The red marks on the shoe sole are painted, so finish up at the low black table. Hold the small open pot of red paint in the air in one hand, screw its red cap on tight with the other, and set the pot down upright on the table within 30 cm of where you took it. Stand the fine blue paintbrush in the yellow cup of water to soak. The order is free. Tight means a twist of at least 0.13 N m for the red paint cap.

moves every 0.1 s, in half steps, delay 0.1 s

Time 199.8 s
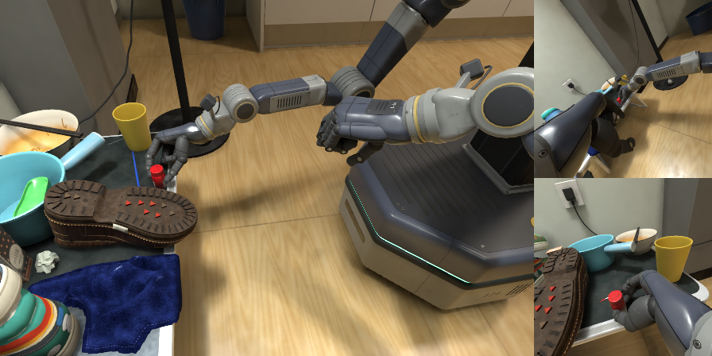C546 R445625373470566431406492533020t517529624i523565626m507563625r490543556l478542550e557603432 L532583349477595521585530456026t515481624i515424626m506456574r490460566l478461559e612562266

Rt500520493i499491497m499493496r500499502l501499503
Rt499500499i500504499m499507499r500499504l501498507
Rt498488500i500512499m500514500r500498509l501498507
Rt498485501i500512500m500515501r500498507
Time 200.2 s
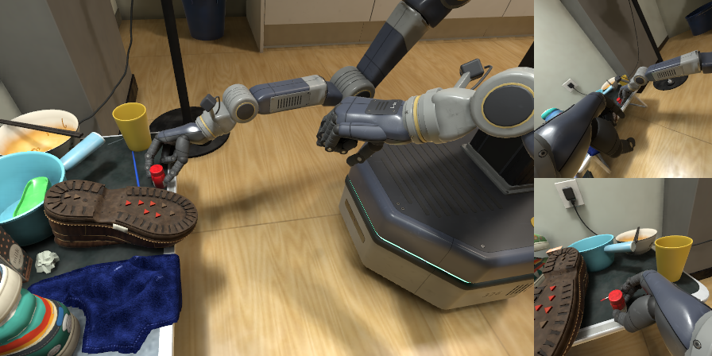C546 R446626373470566431406492533027t516527624i524570625m506569625r490541561l478540556e557603432 L532583349477595521585530456026t515481624i515424626m506456574r490460566l478461559e612562266

Rt498487501i500509500m500510501l501499503
Rt500495500i500503500m500503500r500500502
hold
R502494506t500501500i500499500m500499500r500500501
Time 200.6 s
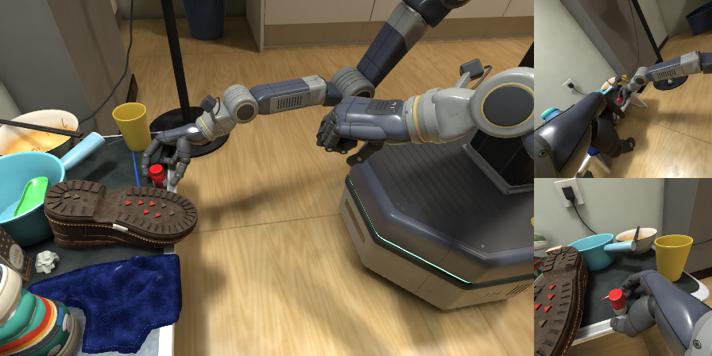C546 R446626373470566431406492533048t515515624i524578625m507578625r490540566l479539559e557603432 L532582349477595521585530456026t515481624i515424626m506456574r490460566l478461559e612562266

R507484516
R512470527
R514452537
R517440539
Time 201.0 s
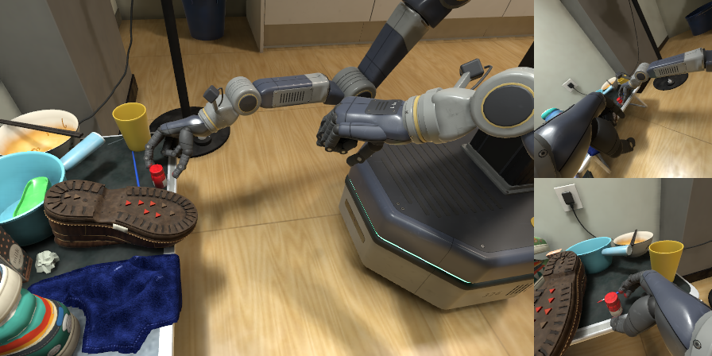C546 R448620379470566431406492533046t515516625i524577625m507577625r490540566l479539559e559604435 L532583349477595521585530456026t515481624i515424626m506456574r490460566l478461559e612562266

R512436529
R507446516
R503470508
hold
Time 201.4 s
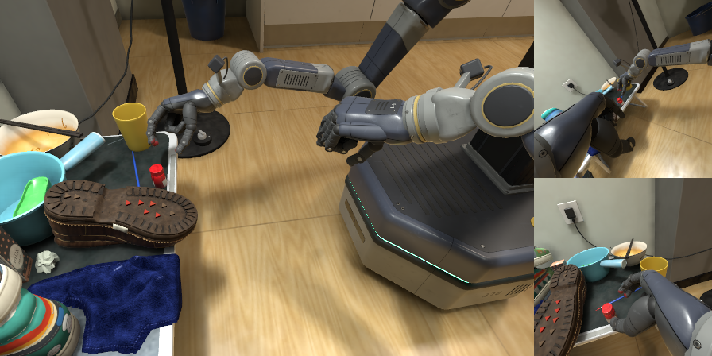C546 R450609383470566431406492533046t515516625i524577625m507577625r490540566l479539559e559604436 L532582349477595521585530456026t515481624i515424626m506456574r490460566l478461559e612562266

hold
hold
R502498500t500499500i499502501m500498499
Rt500492501i498510502m499485492
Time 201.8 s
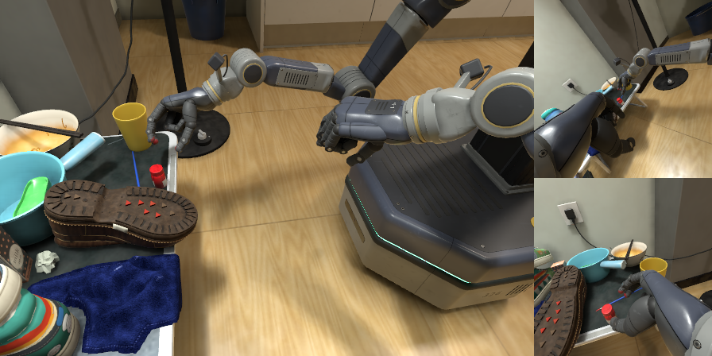C546 R450609383470566431406492533046t515516625i524578625m507577625r490540566l479539559e559604436 L532583349477595521585530456026t515481624i515424626m506456574r490460566l478461559e612562266

Rt500481501i495518501m498474477
Rt500476499i493523498m499471460
Rt500480497i494518496m501482459
Rm501493477
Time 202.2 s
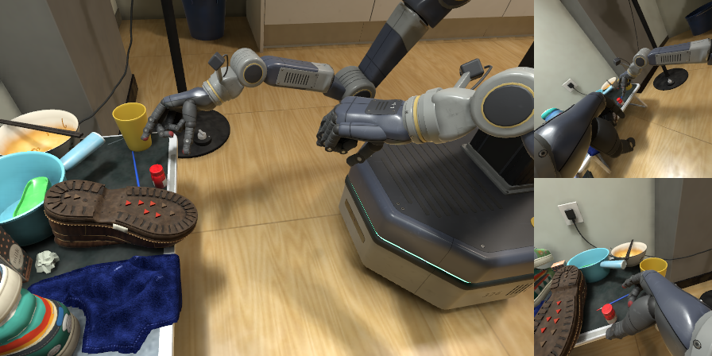C546 R450609383470566431406492533067t515492624i517603625m506545585r490540566l479539559e559604436 L532582349477595521585530456026t515481624i515424626m506456574r490460566l478461559e612562266

Rm501498492
Rm500500496
Rm500500497
R500498500t500506501i499498500
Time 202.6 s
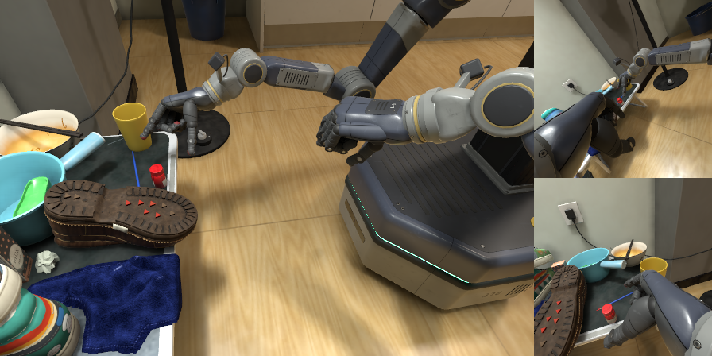C546 R450609383470566431406492533070t515488623i516602625m506544575r490540566l479539559e559604436 L532582349477595521585530456026t515481624i515424626m506456574r490460566l478461559e612562266

R496486500506496500500t500515501i499490500
R490472499512492501500t500516499i499490500e470480508
R484458499518486503500t500513494i500493498
R480454499524482502500t500512487i500491488
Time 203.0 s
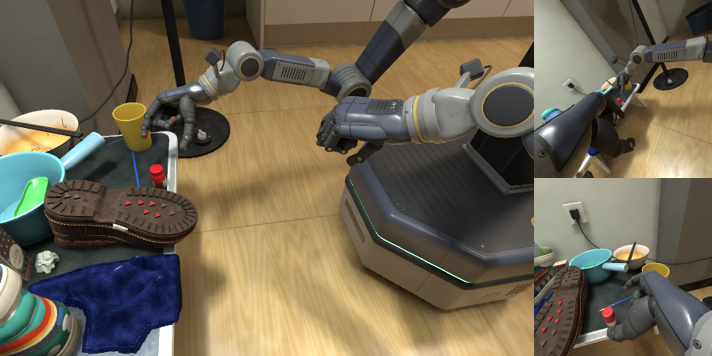C546 R448604383474571435404489527047t515505622i515590625m506543575r490540566l479539559e554601437 L532582349477595521585530456026t515481624i515424626m506456574r490460566l478461559e612562266

R478460497528480502500t501511485i501488482
R476474498530480502500t501510489i501490485
R476486498530480504500i501497492
R478494497528478504500i500497499
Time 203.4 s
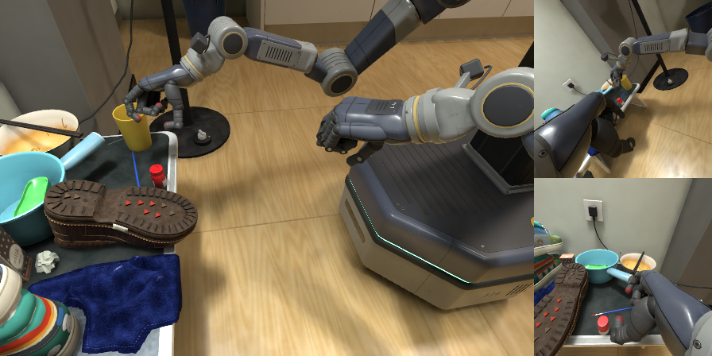C546 R443599383481584449402483509028t516518608i516577608m506543575r490540566l479539559e544592437 L532583349477595521585530456026t515481624i515424626m506456574r490460566l478461559e612562266

R478498497528478502500t500503498i500498499m500500499
R476500498530480502500t500500499i500498500
R478502495530480504500
R478504497528480504500
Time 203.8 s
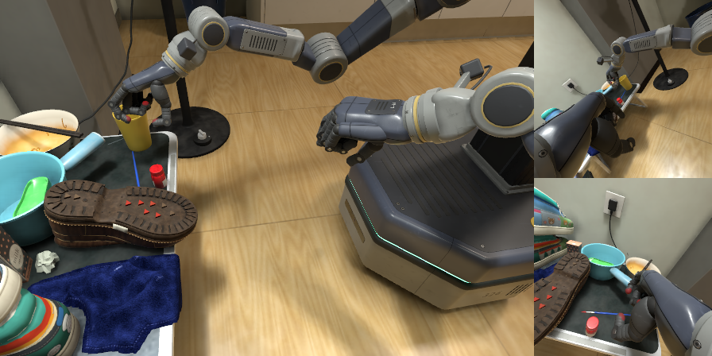C546 R438600382486593467402482489025t516519606i516575607m506543574r490540566l479539559e536583436 L532583349477595521585530456026t515481624i515424626m506456574r490460566l478461559e612562266

R478512497528480504500m500500501
R478524495530480504500
R480544495528480504500
R480564495526480502500
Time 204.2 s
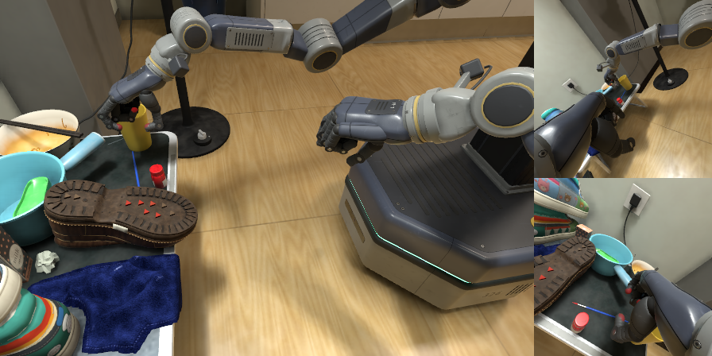C546 R433606382488598486406484470026t516519606i516575608m506543575r490540566l479539559e532575433 L532582349477595521585530456026t515481624i515424626m506456574r490460566l478461559e612562266

R486574497520486503500
R494572500510494503500
R498562502504498502500
R500544500
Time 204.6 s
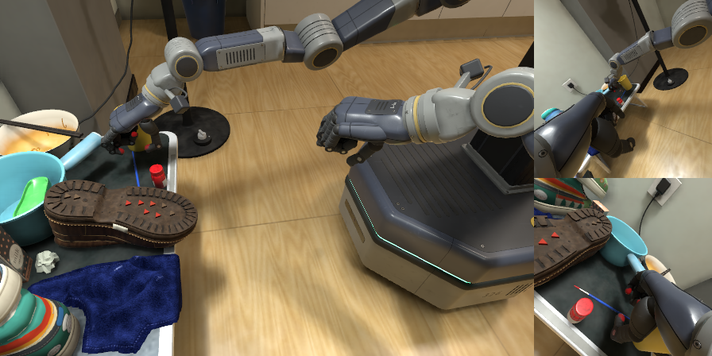C546 R430622383488599495408487462026t516519606i516575608m506543575r490540566l479539559e531572428 L532583349477595521585530456026t515481624i515424626m506456574r490460566l478461559e612562266

R502520500
hold
hold
R500498500
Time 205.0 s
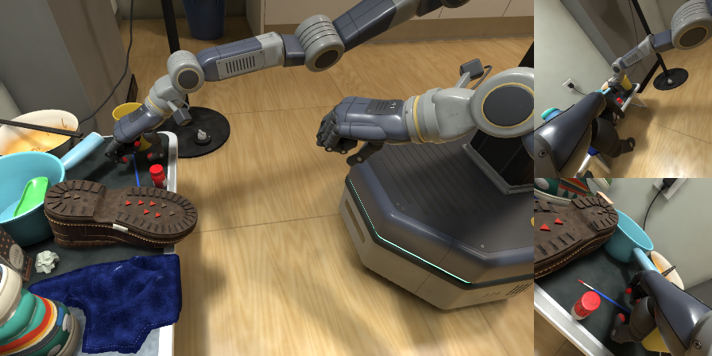C546 R430624382488599495408487462026t516519606i516575608m506543575r490540566l479539559e531572427 L532582349477595521585530456026t515481624i515424626m506456574r490460566l478461559e612562266

hold
hold
hold
hold
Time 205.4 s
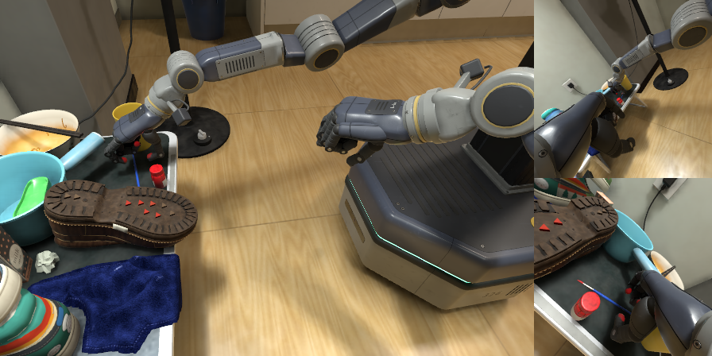C546 R430625382488599495408487462026t516519606i516575608m506543575r490540566l479539559e531572427 L532583349477595521585530456026t515481624i515424626m506456574r490460566l478461559e612562266

R502512502
R502526502
R502530502
R502524500
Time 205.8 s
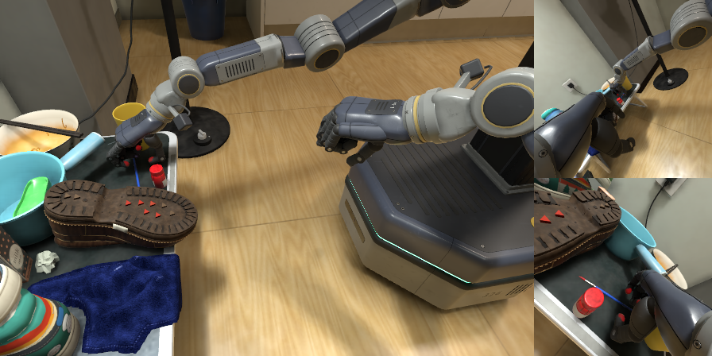C546 R430629382488599495408487462026t516519606i516575608m506543575r490540566l479539559e531572426 L532583349477595521585530456026t515481624i515424626m506456574r490460566l478461559e612562266

R502520500
R502514500
R502506502t501500500
hold
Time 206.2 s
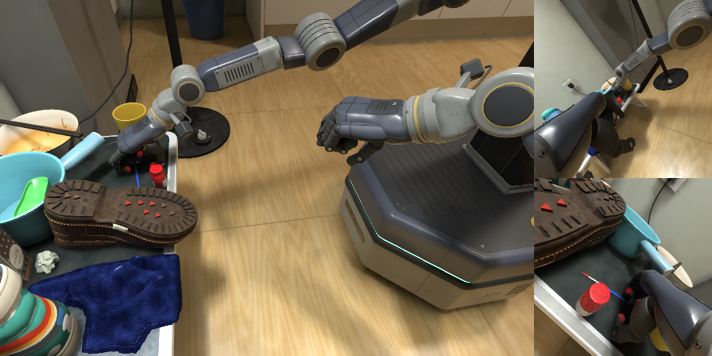C546 R430632382487599495408486462026t516519606i516575608m506543575r490540566l479539559e531570424 L532582349477595521585530456026t515481624i515424626m506456574r490460566l478461559e612562266

hold
Rt501504500i501495500
hold
Ri500495500
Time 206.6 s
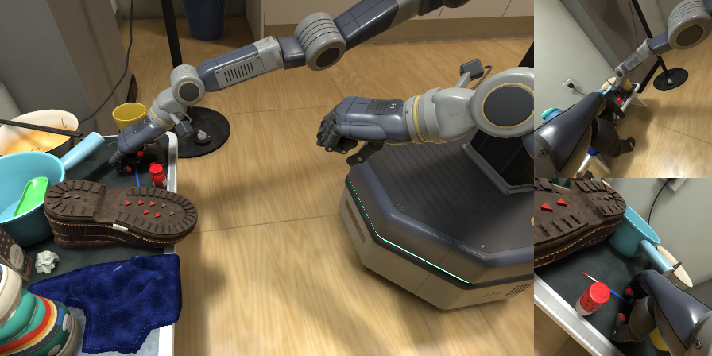C546 R430632382488599495408487462022t517521606i517571608m506543575r490540566l479539559e531570424 L532583349477595521585530456026t515481624i515424626m506456574r490460566l478461559e612562266

Ri500495500
Rt500502501i500495500
R502502502t500499501i501495500
Rt500496501i501495500
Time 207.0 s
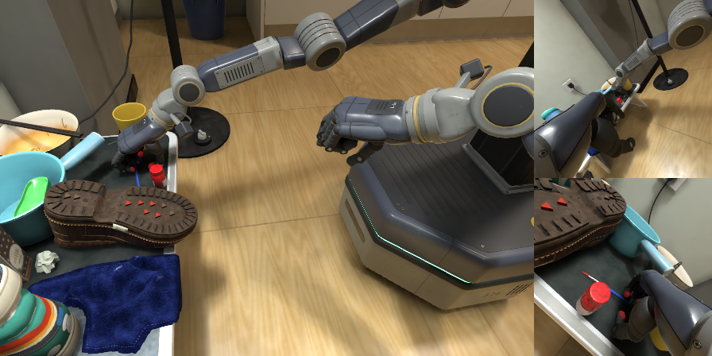C546 R430632382488599495408487462017t517523606i517566608m506543575r490540566l479539559e531570424 L532582349477595521585530456026t515481624i515424626m506456574r490460566l478461559e612562266

Ri501495500
Ri500495500
R504504502i500495500
R504504502i500495500
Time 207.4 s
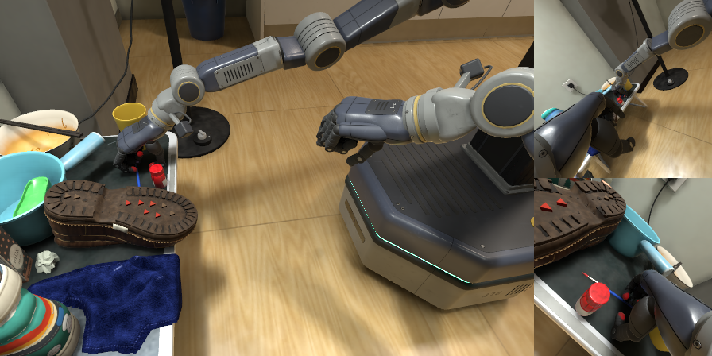C546 R430632382487599495408486462016t517520606i518560608m506543575r490540566l479539559e531570424 L532582349477595521585530456026t515481624i515424626m506456574r490460566l478461559e612562266

Ri501495500
Ri501495500
Ri501495500
Rt500499500
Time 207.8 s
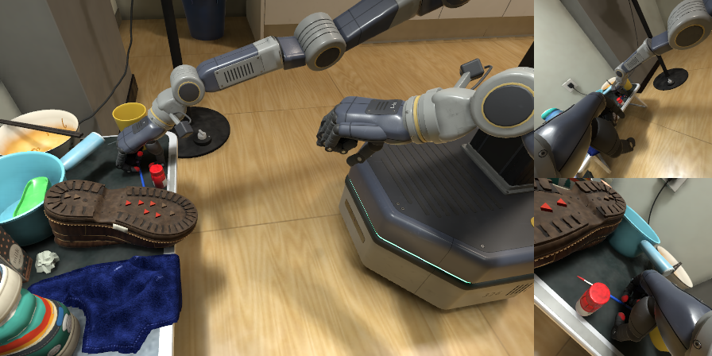C546 R430632382487599495408487462013t516520606i519554608m506543575r490540566l479539559e531570424 L532582349477595521585530456026t515481624i515424626m506456574r490460566l478461559e612562266

Rt500502500i500498499m500500499r500500499
Rt500505499i500496497m500500497r500500497l500500498
Rt501506499i501496497l501500497
Rt501505499i501496498m500500497r500500497
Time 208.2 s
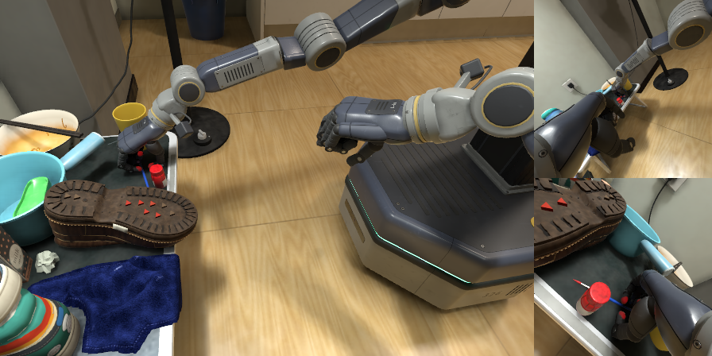C546 R430632382488599495408487462007t517525605i520550606m506543572r490540564l479539558e531570424 L532582349477595521585530456026t515481624i515424626m506456574r490460566l478461559e612562266

Rt501504500i501497499m500500497r500500497l501501497
Rt500504500i500497499m500500497r500500497
Rt500504500m500500497r500500497l500500498
Rt501504500m500500497r500500497l500500498
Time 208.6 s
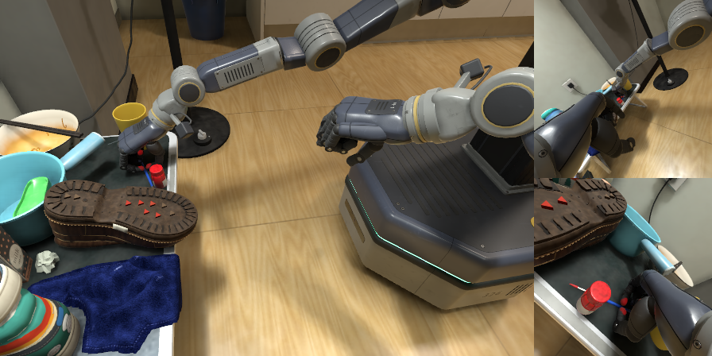C546 R431632382488599495408487462000t517530605i520547605m506543568r490540560l479540555e531570424 L532582349477595521585530456026t515481624i515424626m506456574r490460566l478461559e612562266

Ri500497500m500500497l500500498
Rt500502500r500501499l500501499
R502502500t500502499m500501499r499502500
Rt500503499l500501500
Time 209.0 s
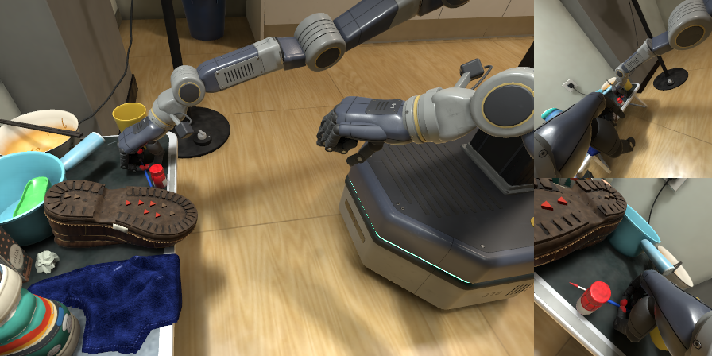C546 R430632382488599495408487462000t518532606i521545604m506544565r490541558l479540553e531570424 L532582349477595521585530456026t515481624i515424626m506456574r490460566l478461559e612562266

Rt500504499i500498500m500501499r500502499
Rt500504498l500501499
Ri500498499m500501498r500501498
Rt500503498l500501498
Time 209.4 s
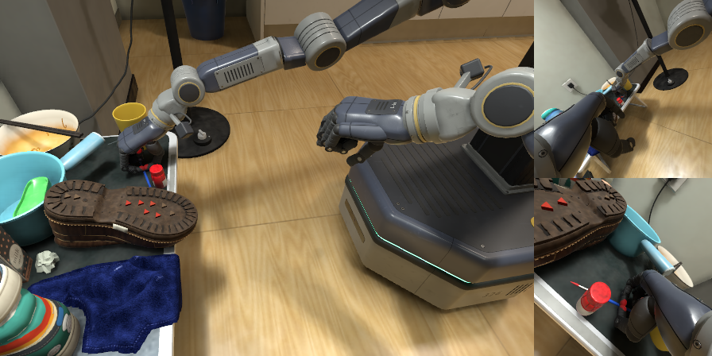C546 R430632382487599495408487462000t518534606i521545605m506545564r490543557l478541552e531570424 L532582349477595521585530456026t515481624i515424626m506456574r490460566l478461559e612562266

R504498500
R504490496t500503498
R505482492t500503498
R505474488i499500500
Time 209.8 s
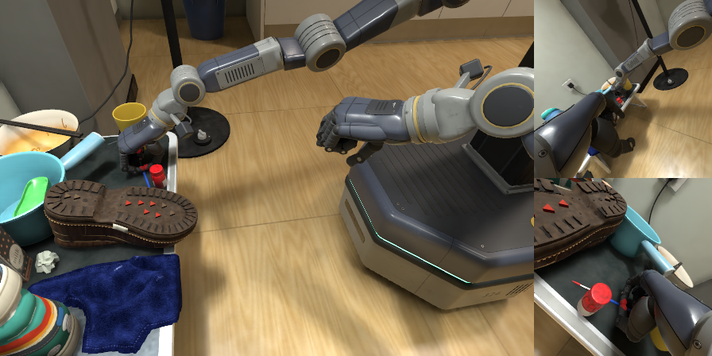C546 R431631381488599495408487462000t518535606i521546605m506545563r490543556l478542551e531571425 L532583349477595521585530456026t515481624i515424626m506456574r490460566l478461559e612562266

R507466486r500501499
R509454479
R505464486
R502484494
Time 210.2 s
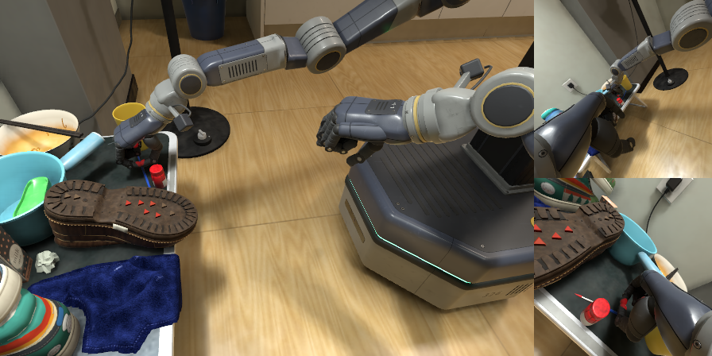C546 R432623378487599495408486462000t518536606i520547606m506545563r490543556l478542551e532572425 L532582349477595521585530456026t515481624i515424626m506456574r490460566l478461559e612562266

R502498500500500500500
Rm500500499
Rt500499500i500502501m500499500r500499501l501500501
R502500504t500499501m500499501
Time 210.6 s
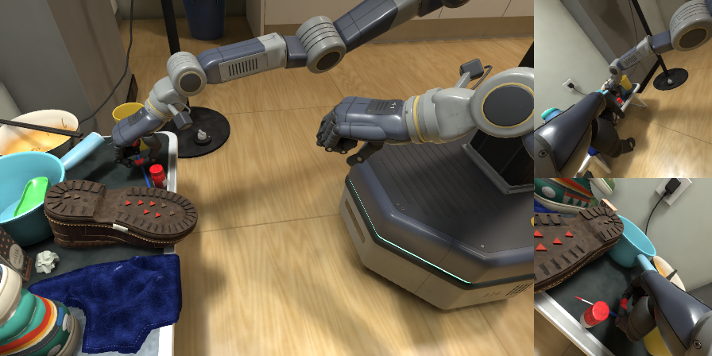C546 R432623377487599495408487462000t517535606i520547606m506545563r490543556l478542551e532572425 L532582349477595521585530456026t515481624i515424626m506456574r490460566l478461559e612562266

R501510512500500498500t500498501i499506501m500499505r500498504l501498502
R499518518500502496500t500497501i498511501l501497504
R499518520t500497500i498513501m500499507r500498507l501497505
R501514516502502498500m500500504l500499506
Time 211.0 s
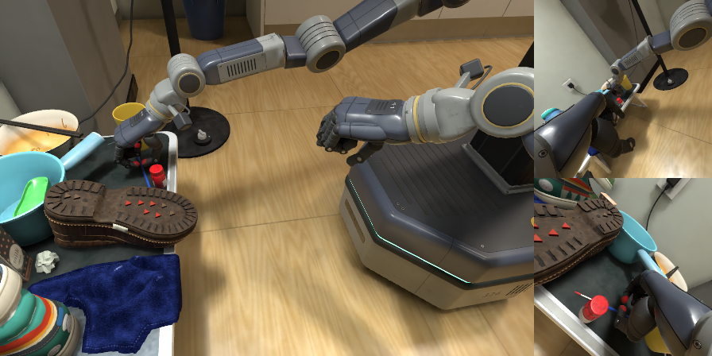C546 R432626380489599495408488463004t517532607i518558607m506544568r490541561l479539555e532572426 L532582349477595521585530456026t515481624i515424626m506456574r490460566l478461559e612562266

R503508510r500499504
R502498502500500500500m500500502r500500502
Ri500501500m500500502r500500502l500500501
Rm500500502
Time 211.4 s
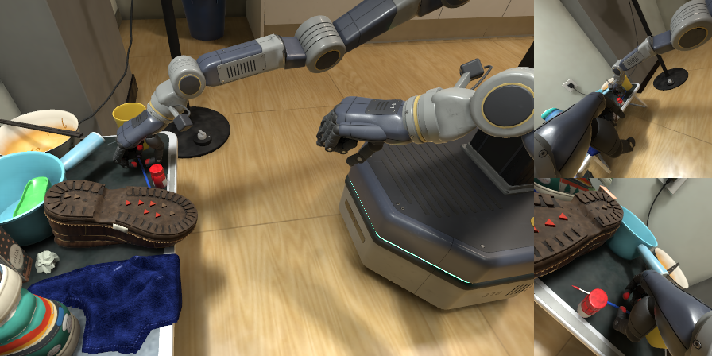C546 R432627382490599496408489463007t517531607i518563608m506543572r490540565l479539559e532572426 L532582349477595521585530456026t515481624i515424626m506456574r490460566l478461559e612562266

Rm500500502
hold
R500502500
R500516500
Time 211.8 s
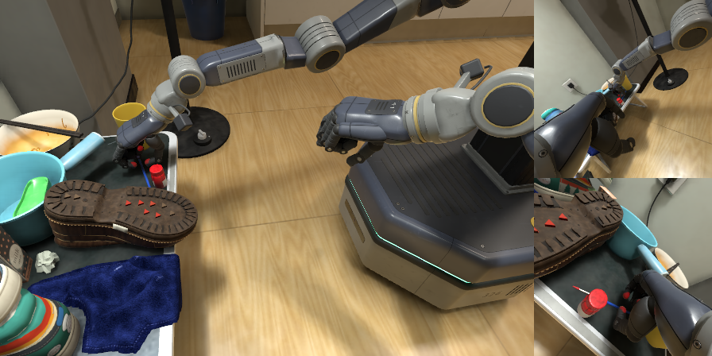C546 R432628382490599496408489463007t517531607i518563608m506543574r490540566l479539559e531572426 L532582349477595521585530456026t515481624i515424626m506456574r490460566l478461559e612562266

R500524500
R502526502
R502518500
R502508500
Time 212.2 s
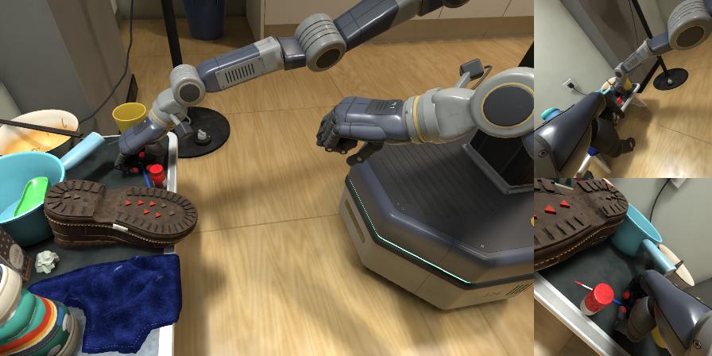C546 R432632381490599496408489463007t517531606i518563608m506543574r490540566l479539559e531570424 L532582349477595521585530456026t515481624i515424626m506456574r490460566l478461559e612562266

hold
Rt501499501
hold
Rt500504501i500495500
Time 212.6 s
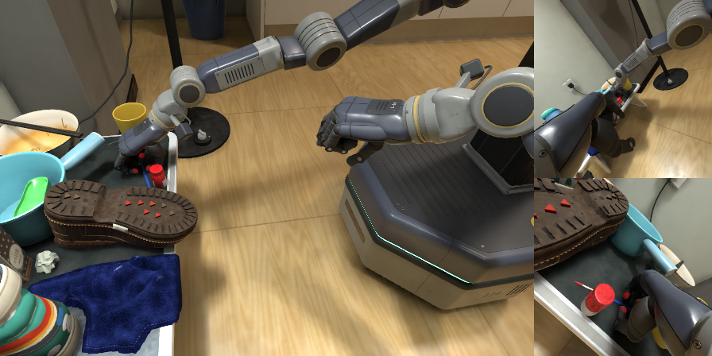C546 R432632381490599496408489463007t517532606i518563608m506543574r490540566l479539559e531570423 L532582349477595521585530456026t515481624i515424626m506456574r490460566l478461559e612562266

hold
Ri500495500
Ri501495500
Rt501501501i501495500
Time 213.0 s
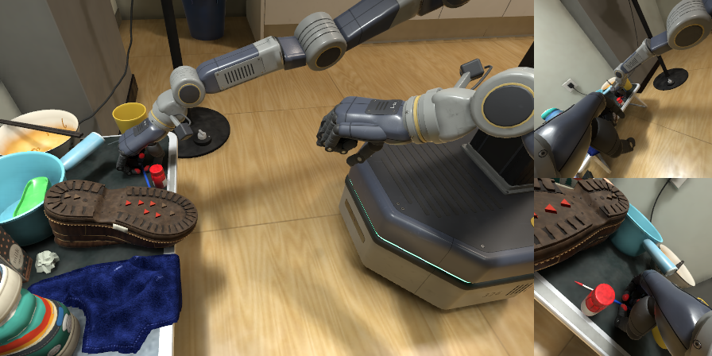C546 R432633381490599496408489463000t517536606i518558608m506543574r490540566l479539559e531570423 L532582349477595521585530456026t515481624i515424626m506456574r490460566l478461559e612562266

Ri501495500
Rt500502501i500495500
Rt500502501
Rt500500501i500499500
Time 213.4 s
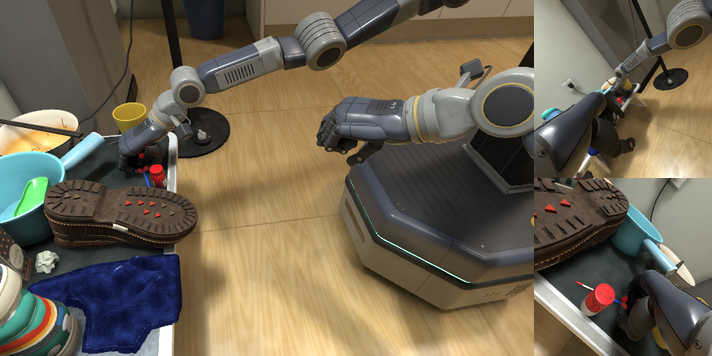C546 R432632381490599496408489463000t517537606i519553608m507543574r490540566l479539559e531570423 L532582349477595521585530456026t515481624i515424626m506456574r490460566l478461559e612562266

R504506504t501500499i501498498r500500499
Rt501503498i501496497m500500497r500500497l500501498
Rt501503498i501495497l501500497
Rt501504498i501494497m500500497r500500497l501501497
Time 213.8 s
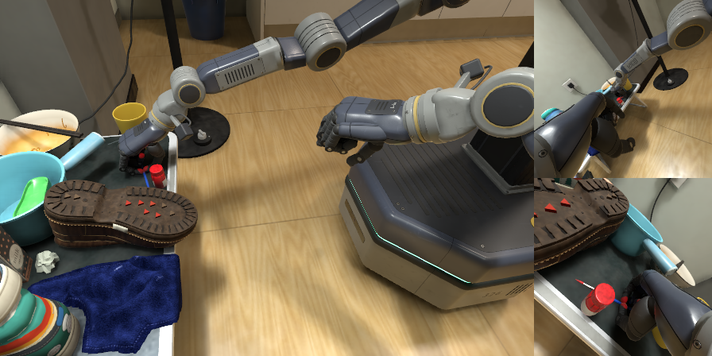C546 R432633381490599496408489463000t518537605i519552608m507543572r490540564l479539558e531570423 L532582349477595521585530456026t515481624i515424626m506456574r490460566l478461559e612562266

Rm500500497r500500497l501501497
Rt500504498m500500497r500500497
R504502502
R504494500502500500500m500500497r500500497l500500498
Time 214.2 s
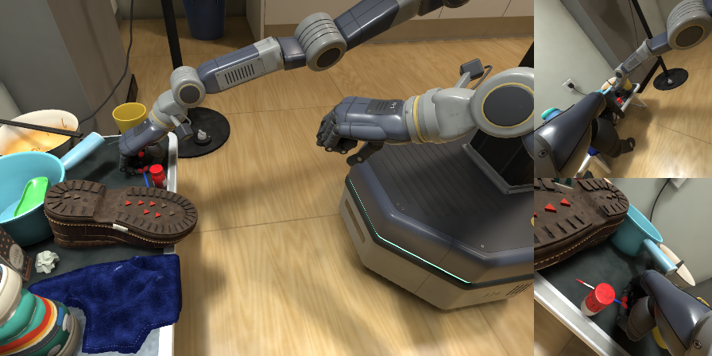C546 R432633381490599496408489463000t518537605i520552608m507544568r490540561l479540555e531570423 L532582349477595521585530456026t515481624i515424626m506456574r490460566l478461559e612562266

R504484500
R504476498502500502500m500500497r500501497l500500498
R504470496502500504500
R505458492504498504500m500501498l500501498
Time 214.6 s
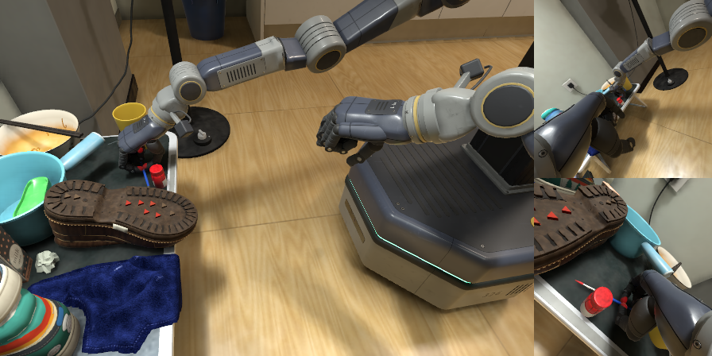C546 R432629381489599498408488463000t518537605i520552608m507544565r491541557l479540552e532573425 L532582349477595521585530456026t515481624i515424626m506456574r490460566l478461559e612562266

R505440490506498504500m500501498r499501499
R507418486506498506500
R509404483508496505500
R509398481510496505500r500502499l500501500
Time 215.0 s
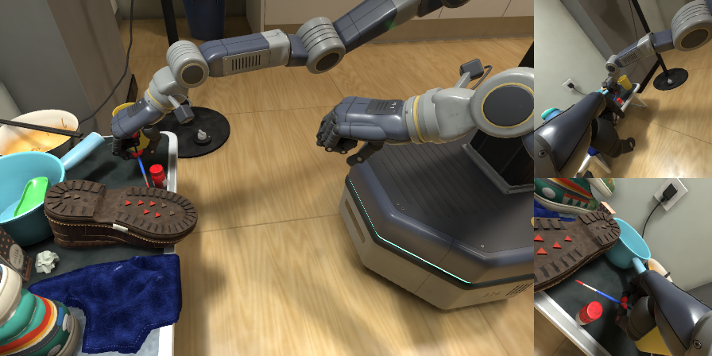C546 R433612378485599503409487461000t518537605i520552608m507545563r490542557l478541551e531572427 L532582349477595521585530456026t515481624i515424626m506456574r490460566l478461559e612562266

R507396484512496507500
R503398492517494511500
R500404504521492515500
R493424520525492518500
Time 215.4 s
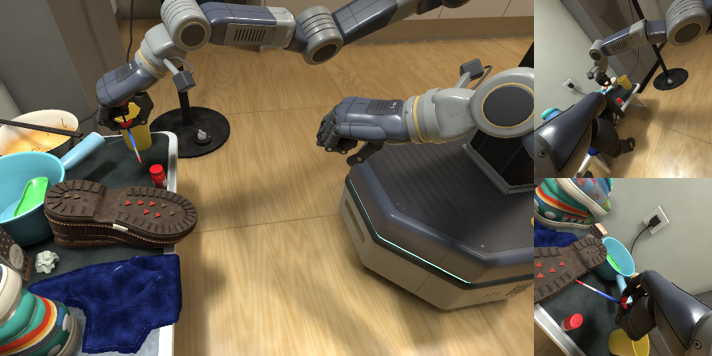C546 R434590376476596514412485455000t518537605i520552608m507545563r490543556l478542551e529566426 L532582349477595521585530456026t515481624i515424626m506456574r490460566l478461559e612562266

R488446535527490520500
R485460541527490520500
R485468543529490518500
R485472543529490520500e496500530
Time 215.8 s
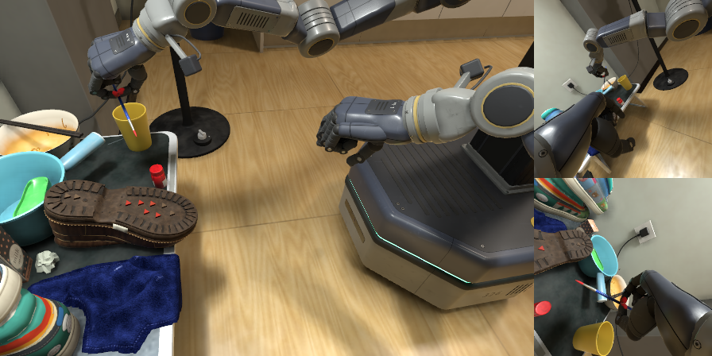C546 R430580385461587531418483445000t518537605i520552608m507545563r490543556l478542551e528565430 L532582349477595521585530456026t515481624i515424626m506456574r490460566l478461559e612562266

R485472543527490520500
R485472545527490520500
R483472545527490520500
R483472545529490520500
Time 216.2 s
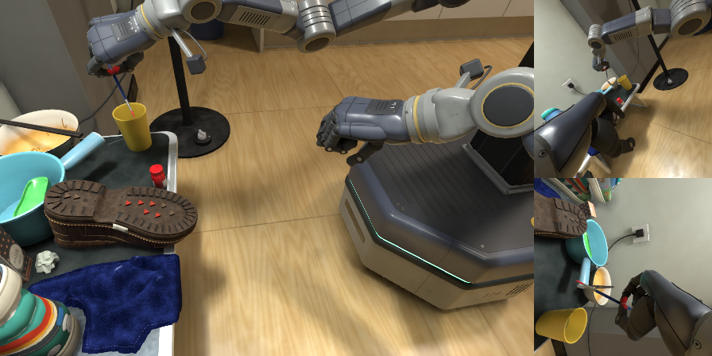C546 R425574395446571544425483436000t518537605i520552608m507545563r490543556l478542551e527566438 L532583349477595521585530456026t515481624i515424626m506456574r490460566l478461559e612562266

R485472545529490520500
R485472545527490520500
R483474547527490520500
R483476547529490520500
